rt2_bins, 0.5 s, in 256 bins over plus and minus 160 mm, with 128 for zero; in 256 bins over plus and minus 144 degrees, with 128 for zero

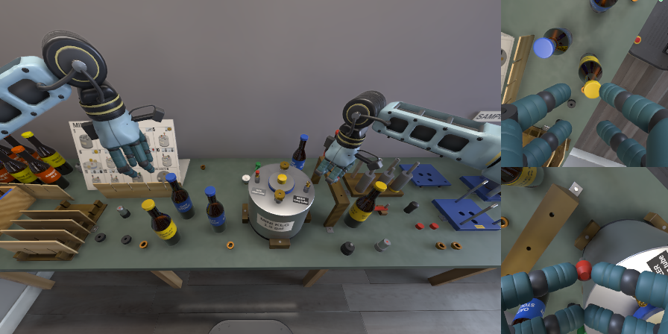R 493 -243 961, -1 2 -100, -63 78 3, 8, tips 18 -12 108, 19 12 109, -19 6 108, -19 -7 107. L 436 260 1072, 0 0 -100, -91 -42 0, 22, tips 19 20 131, 19 -19 131, -19 -19 131, -19 19 131. Base. Head 0 45. Camera 135 0 1367, 70 0 -71, 0 -100 0

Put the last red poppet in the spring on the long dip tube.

0 133 170 132 130 129 100 255 128 128 128 128 128 128 128 128 128 128 128 128 128 128 128 128 128 128 204 128 128 128 128 128 128 128 128 128 128 128 128 128 128 128 128 128
